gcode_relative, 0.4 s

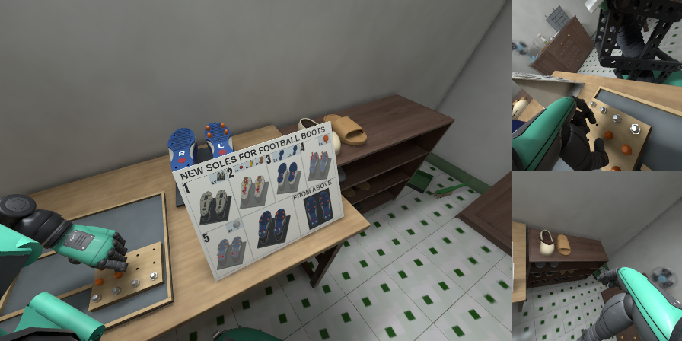R 480 -335 551, 0 0 -100, 100 0 0, 96, tips 15 -12 123, 21 106 124, 4 106 125, -13 107 122, -28 104 102. L 166 430 62, 1 0 -100, -20 98 0, 15, tips 17 -26 107, 17 -68 108, 6 -43 74, -10 -40 66, -22 -39 59. Base. Head 20 39. Camera 127 29 556, 66 27 -70, 34 -94 -4

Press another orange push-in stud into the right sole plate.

T2 G91 G1 X-2.3 Y0.4 Z-10.1 A-0.2 B0.2 C-0.4 S14.3
